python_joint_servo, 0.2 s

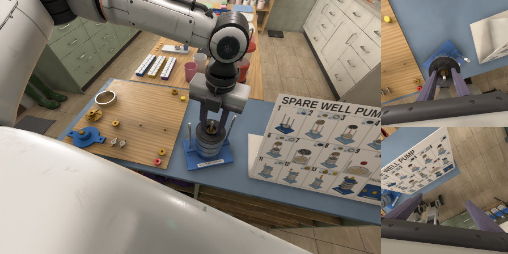R joints 147 70 -115 100 -65 116 -120, 360 -400 1201, 0 0 -100, -48 -88 0, 128. L joints 107 25 -106 108 102 -78 78, 404 71 986, 0 0 -100, -1 -100 0, 41. Torso joints 399. Base. Head 23 54. Camera 137 28 1358, 54 23 -81, 39 -92 0
right.servo_j([2.571, 1.217, -2.003, 1.750, -1.141, 2.017, -2.086])
right.gripper.move(0.128)
left.servo_j([1.872, 0.439, -1.844, 1.877, 1.788, -1.358, 1.364])
left.gripper.move(0.041)
torso.move(0.399)
base.move(0.000, 0.000, 0.000)
head.move(0.398, 0.950)

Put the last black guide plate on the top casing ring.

left.gripper.move(0.056)
head.move(0.397, 0.948)
